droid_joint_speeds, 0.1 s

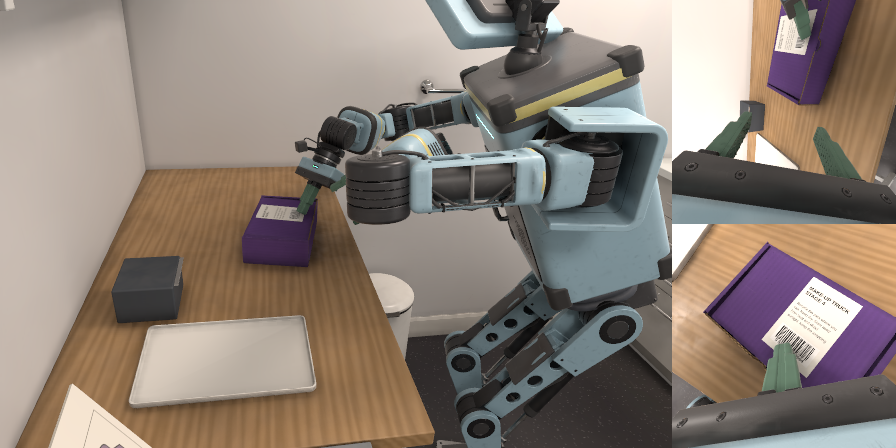R joints 86 39 -68 108 61 -65 13, 547 -86 883, 37 44 -82, 78 -63 0, 0. L joints 114 19 -100 137 30 -109 23, 435 49 968, 82 -1 -57, -57 0 -82, 80. Torso joints 410. Base. Camera 417 1021 1409, 4 -89 -45, -100 -6 4

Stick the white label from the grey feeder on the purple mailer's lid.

[0.00, 0.00, 0.00, 0.00, 0.00, 0.00, 0.00, 1.00, 0.00, 0.00, 0.00, 0.00, 0.00, 0.00, 0.00, 0.27, 0.000, 0.000, 0.000, 0.00]
